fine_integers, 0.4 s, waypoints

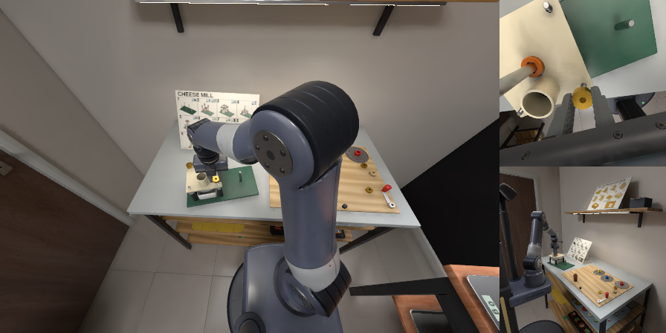R 374 297 146, -1 -1 -100, 13 -99 1, 25. Base. Camera 16 157 679, 62 2 -78, 3 -100 0
37381,29750,14586,31291,2042,-88,2530,0,0,0

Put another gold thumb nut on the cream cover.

37405,29563,14629,31303,2011,-83,0,4,8,4
